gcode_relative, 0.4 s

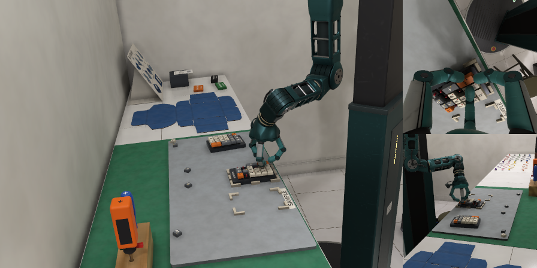R 167 203 37, 0 0 -100, -97 24 0, 21, tips 0 -20 137, 14 8 136, -17 10 136. Base. Camera -482 1188 663, 63 -67 -39, -75 -65 -9

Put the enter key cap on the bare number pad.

G91 G1 X4.7 Y5.1 Z4.9 A0.0 B0.0 C0.0 S24.3
M100 (middle) -2.2 0.7 0.6
